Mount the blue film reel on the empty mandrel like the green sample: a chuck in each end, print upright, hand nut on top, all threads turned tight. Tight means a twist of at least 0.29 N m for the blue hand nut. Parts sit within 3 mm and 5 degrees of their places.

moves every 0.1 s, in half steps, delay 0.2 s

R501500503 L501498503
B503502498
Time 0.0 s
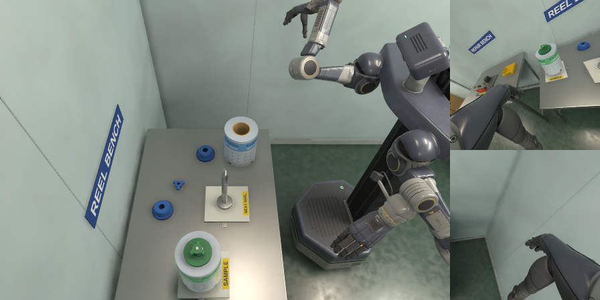C553 R579703570491600501437494577096t515488623i521606624m504606625r487607622l472604602e577700499 L593733339494600502589504545096t515512623i521394624m504394625r487393622l472396602e673737334

B510507493
L500500500 B519514486
B529521479
B538527473
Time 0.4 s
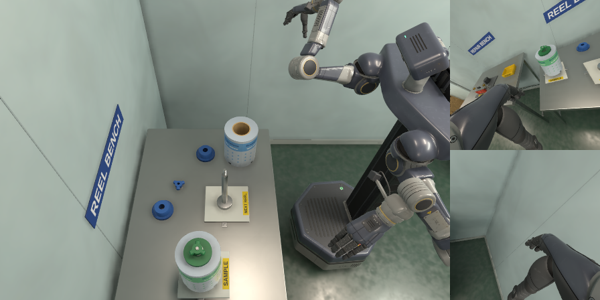C553 R579703570491600501438494578096t515488623i521606624m504606625r487607622l472604602e576701498 L590732339494600502590504544096t515512623i521394624m504394625r487393622l472396602e670737333

R496500494 B544531469
B549534466
B552535463
B553536462
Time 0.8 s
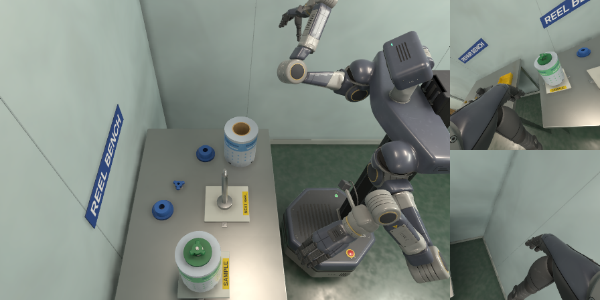C553 R571703563491600502445494583096t515488623i521606624m504606625r487607622l472604602e565701493 L563733332495600503593504536096t515512623i521394624m504394625r487393622l472396602e646737321

B552536463
B549534465
B545531468
B538527473
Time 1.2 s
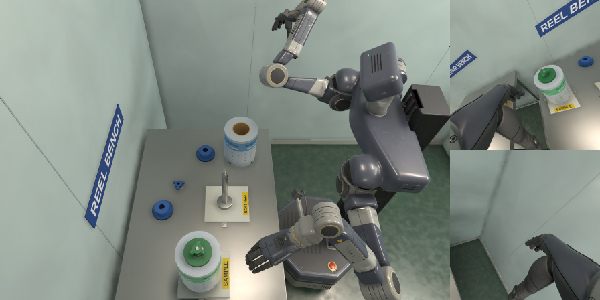C553 R561703557492600503454494589096t515488623i521606624m504606625r487607622l472604602e547701488 L526733328495600503597504525096t515512623i521394624m504394625r487393622l472396602e608737308

B530521478
B521515484
B512508491
hold
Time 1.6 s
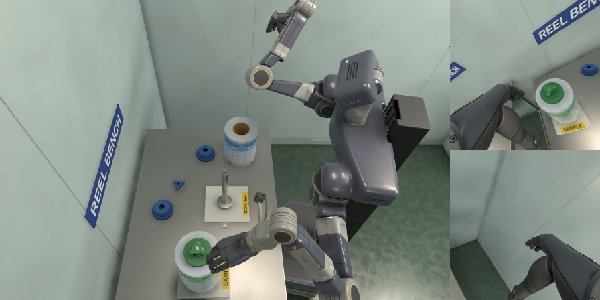C553 R554703553492600504462494592096t515488623i521606624m504606625r487607622l472604602e534700486 L501733328496600504598504518096t515512623i521394624m504394625r487393622l472396602e579737300

hold
hold
hold
hold
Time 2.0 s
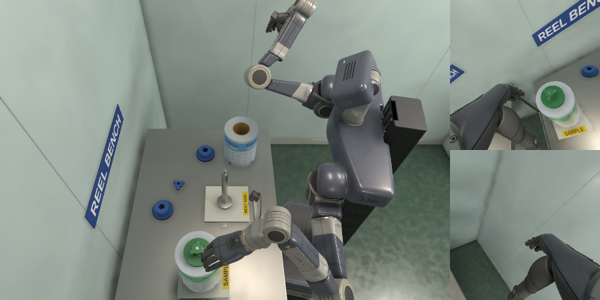C553 R555703553492600503462494592096t515488623i521606624m504606625r487607622l472604602e531700486 L500732329495600504598504517096t515512623i521394624m504394625r487393622l472396602e574737300

hold
hold
hold
R504500499500502506500 L490508518502498501500t500497501i500503501m500503500r500503500l500502501
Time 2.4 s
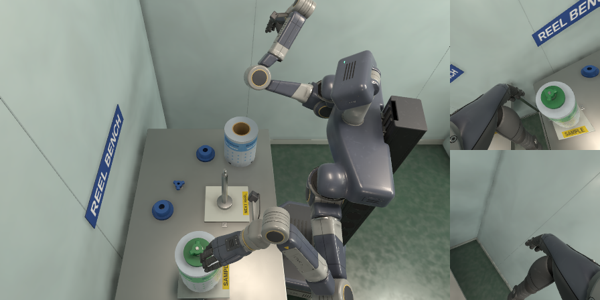C553 R554703553492600504462494592096t515488623i521606624m504606625r487607622l472604602e531701485 L499733328496600504599504517096t515512623i521394624m504394625r487393622l472396602e574737300

R500502494498506512500 L469520536506496502500t500493502m500502500
R494504485498510518500 L453530554508496503500t500498501m500503500r500503500
R490506473501512522500e496502454 L447536565509494503500t500492502i500504501m500503500
R484508459504512525500e495506427 L445542570511492504500t500502499i500501500m500501500
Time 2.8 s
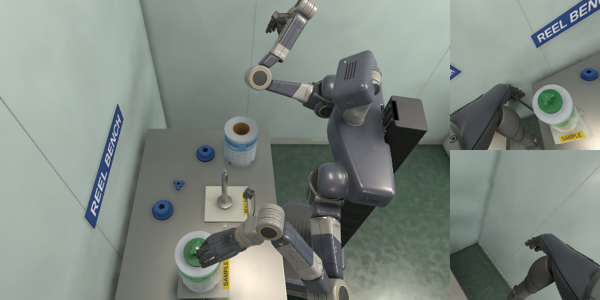C553 R554703552486599503466492594096t515488623i521606624m504606625r487607622l472604602e531701485 L494736333495600506598504519096t515508624i521397625m504396625r487396622l472398603e571738300

R480508445506514525500e494524418 L445544570513492504500i500499500
R476510433506514525500e498536405 L445546570515492505500t500504499
R473514428506514525500e510540381 L445548570515490507500
R473514423506516525500e520556378 L447550571515490507500
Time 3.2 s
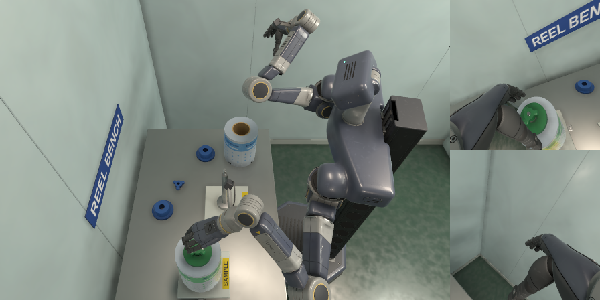C553 R549705542469594509478483596096t515488623i521606624m504606625r487607622l472604602e530703471 L481745349492599515597504525096t515508624i521397625m504397625r488397622l472398603e559742303

R471514421504516525500e518586403 L451552572516490508500
R471516421504514525500e521604423 L451554570516490508500
R471518423504512525500 L452556568516490508500
R473520423502512526500e549610430 L455560567518488508500
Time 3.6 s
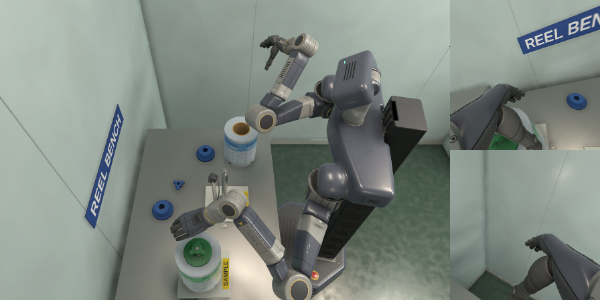C553 R540708523451585519495475597096t515488623i521606624m504606625r487607622l472604602e534723443 L467758367485595527594505533096t515509624i521397625m504397625r488397622l472398603e546751311

R473524423499512527500e567606432 L455564565520488509500
R475526424497510528500 L456566561522488511500
R474530426495510528500 L458570558522486511500e496556543
R472538432491508528500 L458576556522486511500
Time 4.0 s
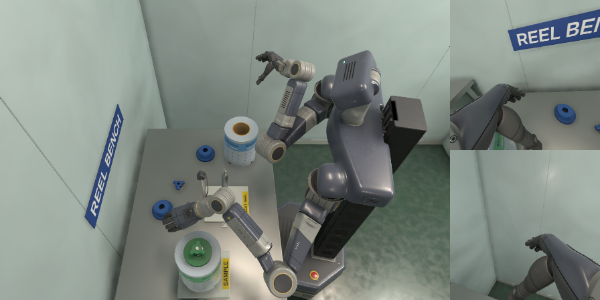C553 R534712508438575525507474596096t515488623i521606624m504606625r487607622l472604602e544741432 L458770379478590538591505541096t515509624i521397625m504397625r488397622l472398603e542759318

R470546437489504528500e578600499 L460578552522486509500
R470554444487500527500e588590502 L459582547522486509500
R472558451484498524500e578584518 L461582542523486512500
R473560461482494522500e562572535 L462582538523486512500
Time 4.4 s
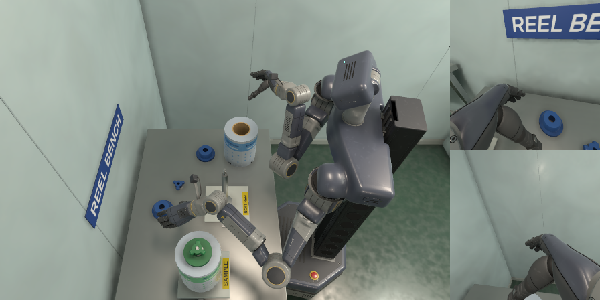C553 R527721493425562524516482597096t515488623i521606624m504606625r487607622l472604602e559766430 L448787392467581549586504551096t515509624i521397625m504397625r488397622l472398603e542772328

R475560475482492515500e552562540 L463580534522488509500
R480550485486492510500 L470566528518490508500
R486536491489494507500 L479546518513490506500
R495518496 L491522508507494504500
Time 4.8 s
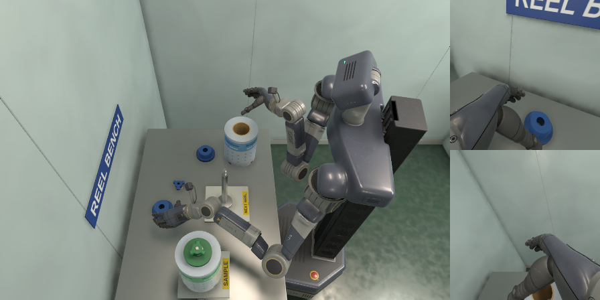C553 R520735484416552513513497599096t515488623i521606624m504606625r487607622l472604602e576785438 L438806401456568559581501559096t515509624i521397625m504397625r487397622l472398603e546784342

hold
L501498498
hold
hold
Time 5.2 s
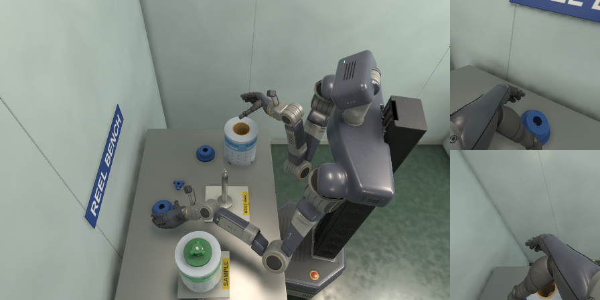C553 R519737483415551510512500599096t515488623i521606624m504606625r487607622l472604602e578787440 L437809402453565560579500561096t515509624i521397625m504397625r487397622l472398603e547786344

hold
L502496501
R505498504
L504496501
hold
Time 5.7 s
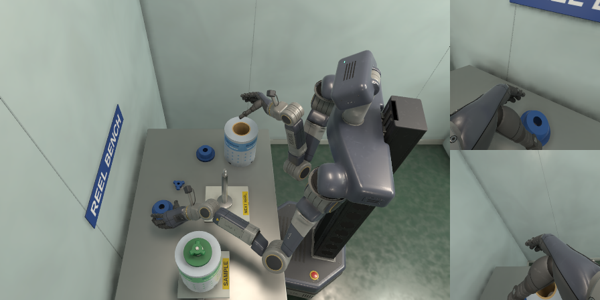C553 R519737483415551510512500599096t515488623i521606624m504606625r487607622l472604602e578786440 L437809402453565560579500561096t515509624i521397625m504397625r487397622l472398603e546786344

R502500501
hold
L498508506
L491526516
L483542526
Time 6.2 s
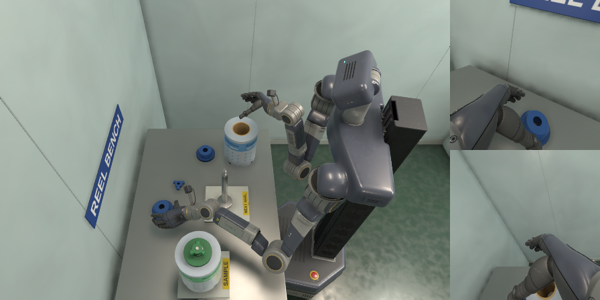C553 R519737484415551510512500599096t515488623i521606624m504606625r487607622l472604602e578786440 L437809402453565560579500561096t515509624i521397625m504397625r487397622l472398603e547786344

L480548529e475496525
L481546532e473494525
L481538532
L486524523
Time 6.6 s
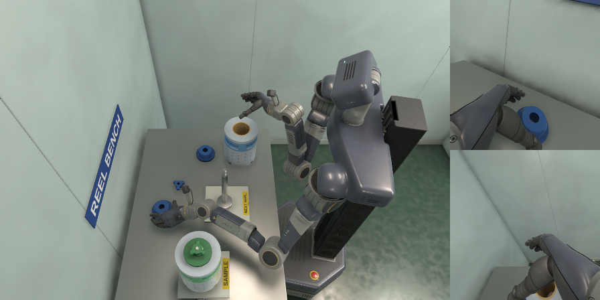C553 R519737484415551510512500599096t515488623i521606624m504606625r487607622l472604602e578786440 L433817407453565560579500561096t515509624i521397625m504397625r487397622l472398603e543786349

L494508511
hold
hold
hold
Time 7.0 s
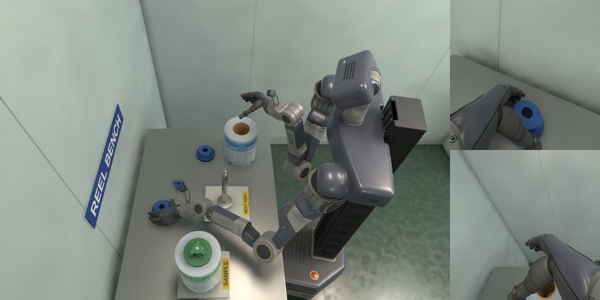C553 R519737484415551510512500599096t515488623i521606624m504606625r487607622l472604602e578786440 L430823412453565560579500561096t515509624i521397625m504397625r488397622l472398603e539785353

Lt500494500i500505500m500505500r500505500l500501501
hold
Lt500495500i500505500m500505500r500505500
Lt500495500i500505500m500505500r500505500l500503501
Lt500494500i500505500m500505500r500506500l500503502
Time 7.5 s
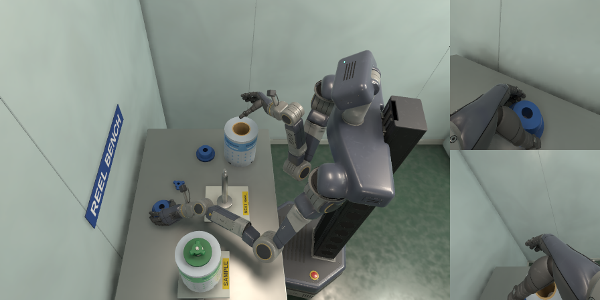C553 R519737484415551510512500599096t515488623i521606624m504606625r487607622l472604602e578786440 L430823412453565560579500561087t515504624i521402625m504401625r488400621l472398604e539785353

Lt500494500i500505500m500505500r499506500
Lt500494500i500505500m500499500r499506500l500499500
Lt500499500i500505500r499501500l500501500
Li500505500m500498500l500502501
Li500505500l501504502
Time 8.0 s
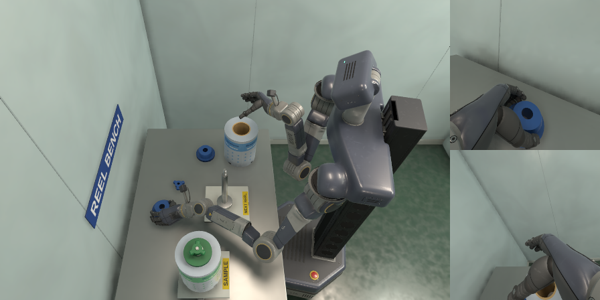C553 R519737484415551510512500599096t515488623i521606624m504606625r487607622l472604602e578786440 L430823412453565560579501561077t515499624i521409625m504406625r488406621l472401605e539785353

Li500505500l500505502
Li500505500
Lt500492501i500502500m500502500r500502501l500507502
Lt501478500i500508500m500505500r500504501l499504501
Lt502466497i500514499m500509500r500505501
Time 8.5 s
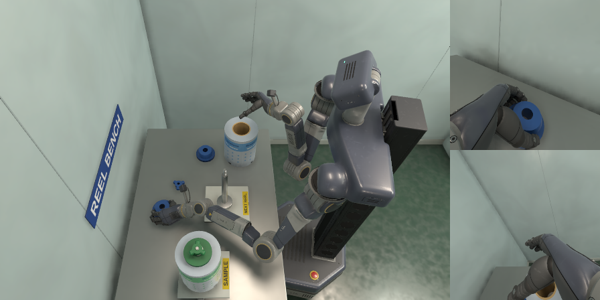C553 R519737484415551510512500599096t515488623i521606624m504606625r487607622l472604602e578786440 L430823412453565560579501561076t515500624i521415625m504404625r487406621l473407608e539785353

Lt502465496i499517498m500508500
L502494501t502466496i499520498m500507500l498503501
L502480501m500508500
L504468501502502501500r501507500
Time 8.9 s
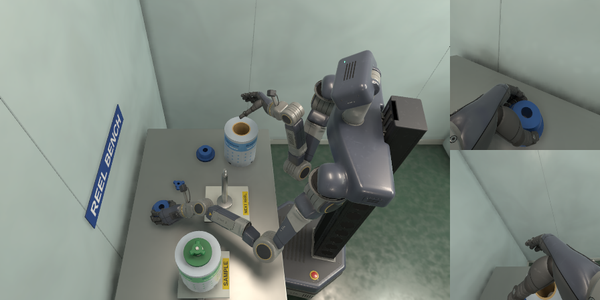C553 R519737484415551510512500599096t515488623i521606624m504606625r487607622l472604602e578786440 L430823412453565560579501561069t516495625i521414625m504407625r487405622l473410608e539785353

L510462501501506503500r501506500l501502500
L526458504503512505500
L542454506506520508500
L554446508507526511500e533498450
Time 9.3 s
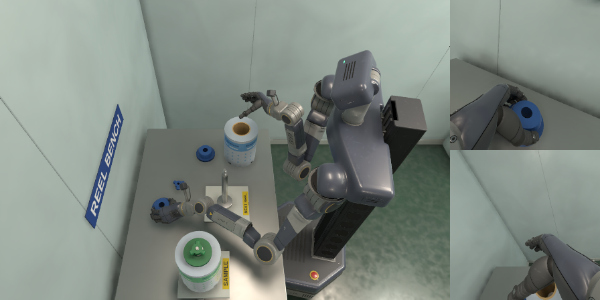C553 R519737484415551510512500599096t515488623i521606624m504606625r487607622l472604602e578786440 L431817412454564561581501559069t516495625i521414625m504407626r487405622l472414609e540785351

L561436508506532513500t500467495r502507500e528484435
L563424506504534512500e517466423
L562418504503534509500e501442414
L558414502503532505500e487420411
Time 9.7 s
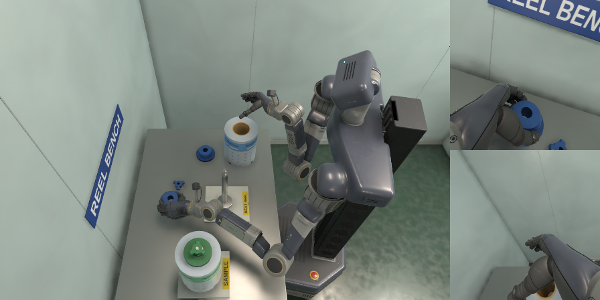C553 R519737484415551510512500599096t515488623i521606624m504606625r487607622l472604602e578786440 L443804414463558573591506542069t516495625i521415625m504407626r487405622l473414609e547784341

L554412501501530503500e480402415
L552410501499528502500e475388422
L552408501499526502500
L552408501498524499500
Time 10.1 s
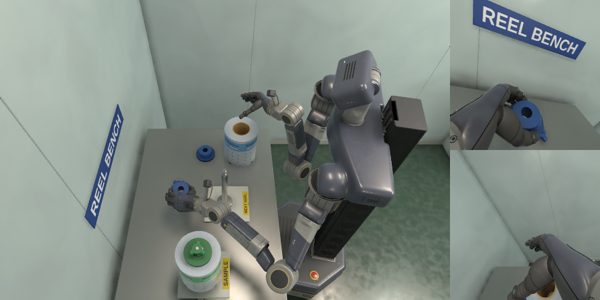C553 R519737483415551510512500599096t515488623i521606624m504606625r487607622l472604602e578786440 L456786414478556580598509520069t515494624i521414625m504407626r487405621l473414609e546770323

L554408503497522497500
L558410504495518496500e494368466
L561412506495514496500e506382477
L569418508494510494500e515404482
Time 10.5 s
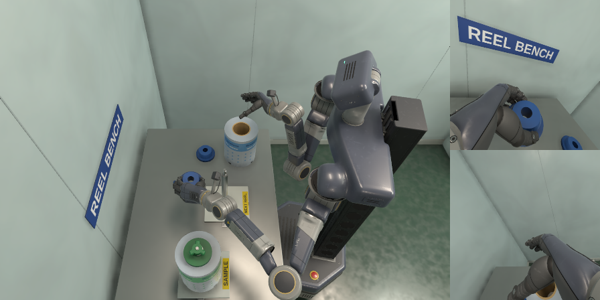C553 R519737483415551510512500599096t515488623i521606624m504606625r487607622l472604602e578786440 L468767414493557582600508503069t515494624i521414625m504407626r487405621l473414609e543744310

L576426513494508494500e521424488
L582440514494502494500e521438494
L587456518494496494500
L578478518493494496500
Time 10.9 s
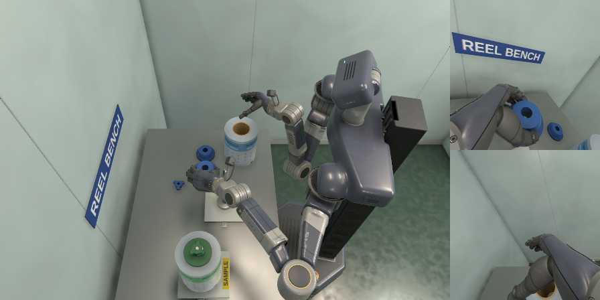C553 R519737484415551510512500599096t515488623i521606624m504606625r487607622l472604602e578786440 L483750416501561579600504497069t515494624i521414625m504407626r487405621l473414609e547722306

L561498514495494496500
L539508511
Le497502501
L506500502500500500500
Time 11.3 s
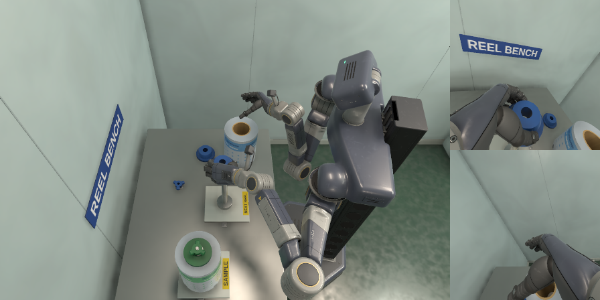C553 R519737484415551510512500599096t515488623i521606624m504606625r487607622l472604602e578786440 L498747419499565576600500501069t515494624i521414625m504407626r487405621l473414609e549717305

hold
hold
L501510503499500504500
L503522505498500506500
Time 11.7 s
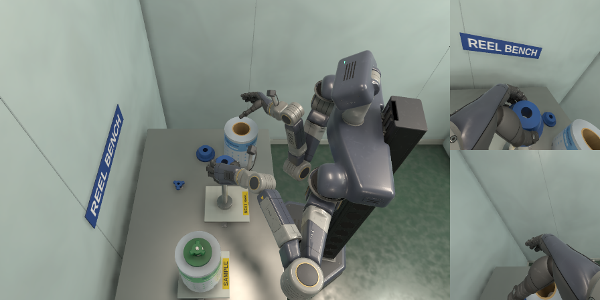C553 R519737484415551510512500599096t515488623i521606624m504606625r487607622l472604602e578786440 L499748419499565576600500501069t515494624i521414625m504407626r487405621l473414609e549717305

L504536506e492538499
Re500500500 L503546503e496544501
L504540501e499542502
L502528501e503532499
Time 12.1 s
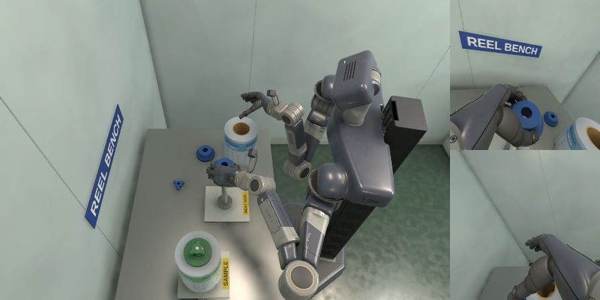C553 R519737484415551510512500599096t515488623i521606624m504606625r487607622l472604602e578786440 L499754420498565576600502501069t515494624i521414625m504407626r487405621l473414609e548722306

Re500500500 L502520501e502520501
L504516501e499512502
L504514501
L502512501
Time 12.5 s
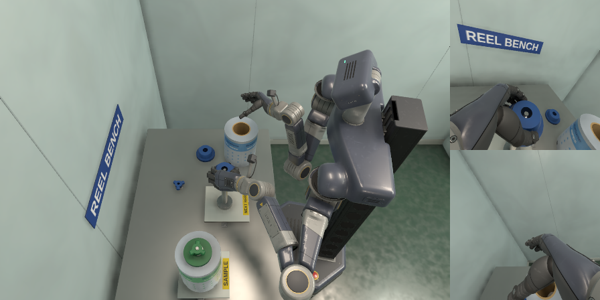C553 R519737484415551510512500599096t515488623i521606624m504606625r487607622l472604602e578786441 L499761420498565576600502501069t515494624i521414625m504407626r487405621l473414609e548730306

hold
hold
hold
L502522501
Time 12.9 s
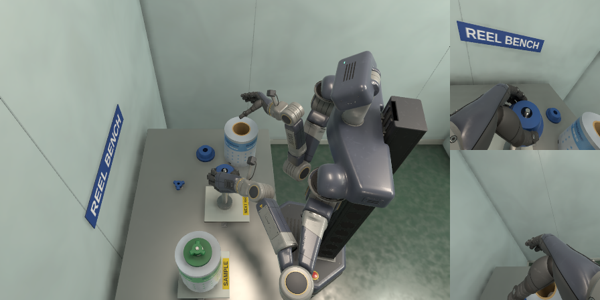C553 R519737483415551510512500599096t515488623i521606624m504606625r487607622l472604602e578786440 L499763419498565576600502501069t515494624i521414625m504407626r487405621l473414609e548732306

L502550501
L500574500e522570505
L501588498e530576510
L503596499e536578512
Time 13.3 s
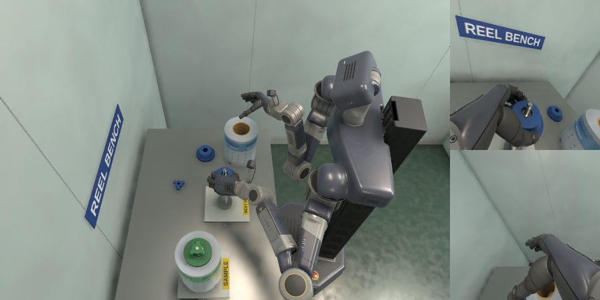C553 R519737484415551510512500599096t515488623i521606624m504606625r487607622l472604602e578786440 L499770420498565576600502501069t515495624i521415625m504407626r487405621l473414609e549738306

L503598499e537570515
L503598499e540566520
L503596499e540560520
L503588499e534550520
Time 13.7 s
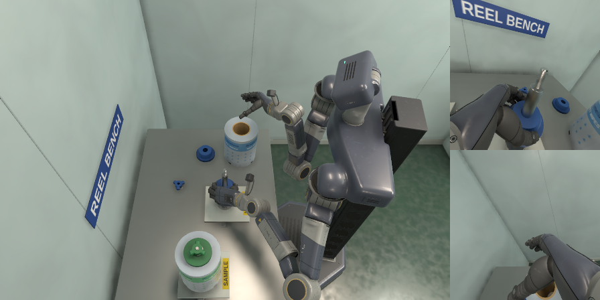C553 R519737484415551510512500599096t515488623i521606624m504606625r487607622l472604602e578786440 L499791420498565576600502501069t516495624i521415625m504407626r488405621l473414609e557755309

L501576498t499467496m500508499e527540520
L501554498e518528515
L501534498e511518510
L501524498e508512507
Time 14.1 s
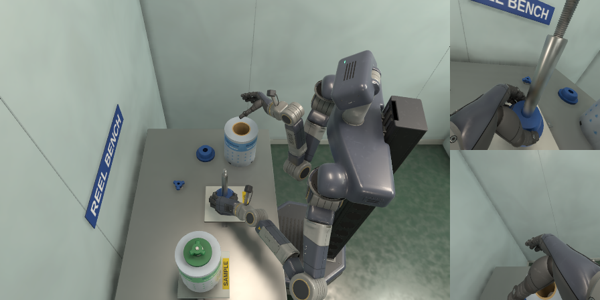C553 R519737484415551510512500599096t515488623i521606624m504606625r487607622l472604602e578786440 L499810420498565576600502501069t515495624i521415625m504407626r488405621l473414609e565767313

L503520499e504508506
L503510499
L501502498
hold
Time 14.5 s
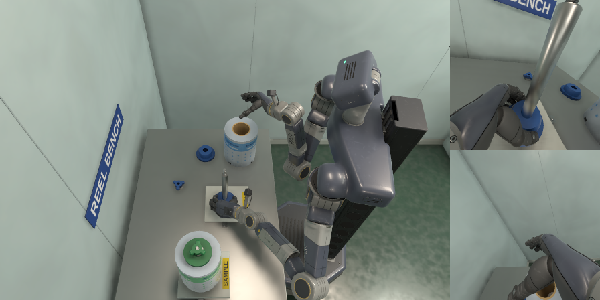C553 R519737484415551510512500599096t515488623i521606624m504606625r487607622l472604602e578786440 L499815420497565576600503501069t515495625i521415625m504407626r488405621l473414609e567770315

hold
Lt499470496i499514498m500507499r501506500
Lt500487501i499500499m500500498r501504500
Lt503512499i499476493m500486495r501492498l499492498
Lt499533489i500464487m499474490r500480493l497481492
Lt498538485i500462484m499465485r499468485l497468481
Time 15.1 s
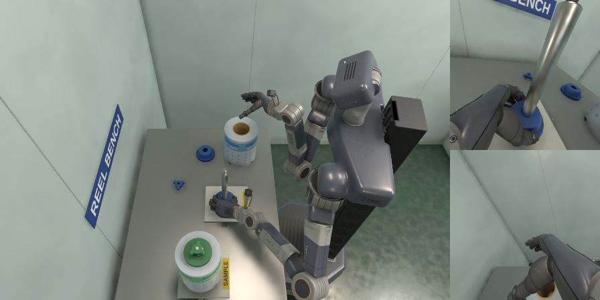C553 R519737484415551510512500599096t515488623i521606624m504606625r487607622l472604602e578786440 L500815419498565576600503501071t516495625i521412625m505406624r488404621l473413609e567770315

Lt499528486r499475487l498471478
Lt499513490i500489493r500486492
Lt500505495m500496497r500493495l500493492
Ll499495494
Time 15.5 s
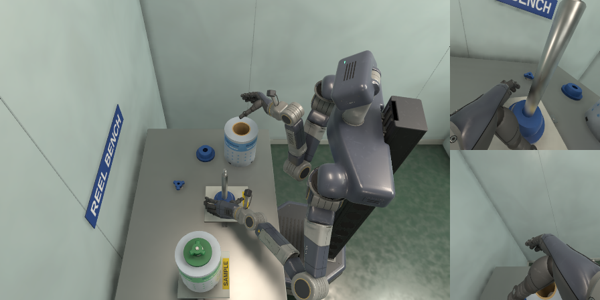C553 R519737483415551510512500599096t515488623i521606624m504606625r487607622l472604602e578786440 L499816419497565576600502501096t516532611i521373609m504372610r487374608l470381590e567770315

Rt500499500i500502500 Lt500502497l499497496
Rt500493497i500508496m500504498r500502499 Ll499497497
Rt498485492i500517490m500511493r500509495l500505497
Rt500481488i500520486m500520486r500513492l499509494
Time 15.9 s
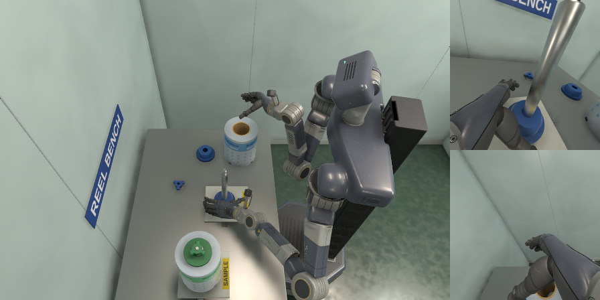C553 R519737484415551510512500599096t515488623i521606624m504606625r487607622l472604602e578786440 L499816419498565576600502501096t515536607i521370607m504370608r487369604l469376584e567770315

Rt501483487i500519485m500519486r500520485l498516486
Rt501489490m500513490l498516484
Rm500506495
Rr500505496
